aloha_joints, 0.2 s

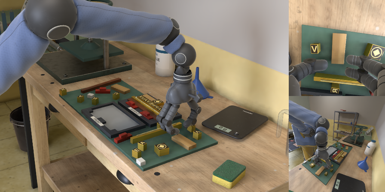R joints 1 135 -25 96 -62 43 -58, 490 -833 934, -1 0 -100, -90 44 1, 38, tips 0 -31 159, 15 29 160, -15 29 160. Torso joints 399. Base. Camera -680 -1281 1626, 81 41 -42, 45 -89 1
[0.025, 2.363, -0.436, 1.675, -1.088, 0.744, -1.019, 0.25, 0.000, -0.031, 0.159, 0.015, 0.029, 0.160, -0.015, 0.029, 0.160, 0.399, 0.000, 0.000, 0.000]

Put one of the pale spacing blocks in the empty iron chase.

[0.027, 2.361, -0.436, 1.679, -1.087, 0.739, -1.015, 0.25, 0.000, -0.032, 0.158, 0.015, 0.029, 0.160, -0.015, 0.029, 0.160, 0.399, 0.000, 0.000, 0.000]
